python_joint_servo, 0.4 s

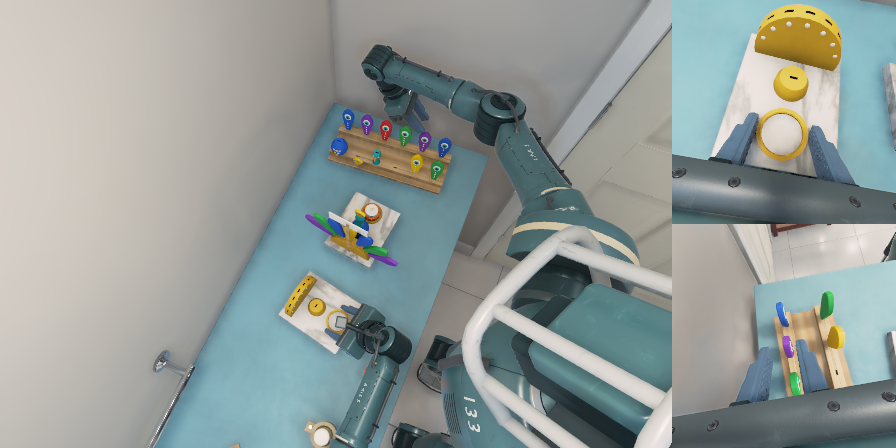R joints 60 56 -64 46 68 -114 -18, 379 -567 152, -58 -3 -81, -7 100 1, 28. L joints 37 12 -93 100 -5 -82 -94, 377 -48 32, 66 -11 -74, -17 -99 0, 57. Torso joints 488. Base. Camera 253 124 1163, 19 -32 -93, -91 -42 -4
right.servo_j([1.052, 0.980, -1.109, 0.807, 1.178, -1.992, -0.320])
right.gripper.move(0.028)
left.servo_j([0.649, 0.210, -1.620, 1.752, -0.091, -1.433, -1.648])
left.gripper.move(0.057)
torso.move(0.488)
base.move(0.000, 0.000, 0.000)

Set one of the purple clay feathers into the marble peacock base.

right.servo_j([0.990, 0.994, -1.093, 0.829, 1.200, -1.938, -0.307])
left.servo_j([0.651, 0.202, -1.606, 1.749, -0.070, -1.460, -1.649])
left.gripper.move(0.047)
